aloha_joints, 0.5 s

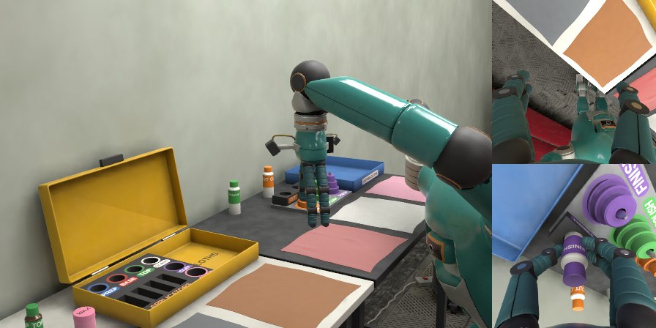R joints 115 136 -86 88 -69 84 61, 330 -665 75, 18 1 -98, -12 99 -1, 27, tips 0 -24 146, 12 19 146, -12 22 146. L joints 159 72 -93 86 -58 107 -40, 502 208 247, 0 0 -100, 0 -100 0, 126, tips 0 75 145, 12 -74 147, -12 -74 147. Torso joints 305. Base. Camera 708 1255 597, -8 -97 -24, -100 9 -3
[2.769, 1.248, -1.619, 1.508, -1.009, 1.875, -0.692, 1.00, 0.000, 0.075, 0.145, 0.012, -0.074, 0.147, -0.012, -0.074, 0.147, 2.004, 2.371, -1.510, 1.533, -1.200, 1.469, 1.073, 0.21, 0.000, -0.024, 0.146, 0.012, 0.019, 0.146, -0.012, 0.022, 0.146, 0.305, 0.000, 0.000, 0.000]

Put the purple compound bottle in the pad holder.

[2.770, 1.248, -1.619, 1.507, -1.009, 1.875, -0.692, 1.00, 0.000, 0.075, 0.145, 0.012, -0.074, 0.147, -0.012, -0.074, 0.147, 2.005, 2.370, -1.515, 1.531, -1.195, 1.467, 1.070, 0.28, 0.000, -0.029, 0.146, 0.012, 0.023, 0.146, -0.012, 0.027, 0.146, 0.305, 0.000, 0.000, 0.000]
